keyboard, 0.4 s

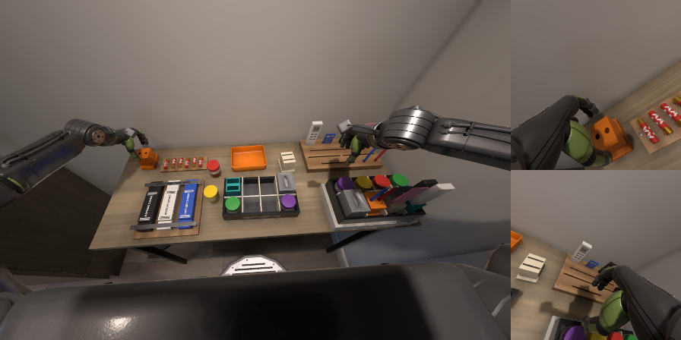R 293 420 351, 0 100 0, 19 0 98, 57, tips 15 11 125, 24 83 126, 6 83 126, -10 40 66, -22 39 59. L -470 532 461, 0 100 0, 9 0 -100, 73, tips 15 -3 125, 24 -91 126, 7 -91 125, -10 -40 66, -22 -39 60. Base. Head -3 56. Camera 621, 0 83 56, 100 0 0

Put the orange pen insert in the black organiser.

R> x1 L> a1 f18
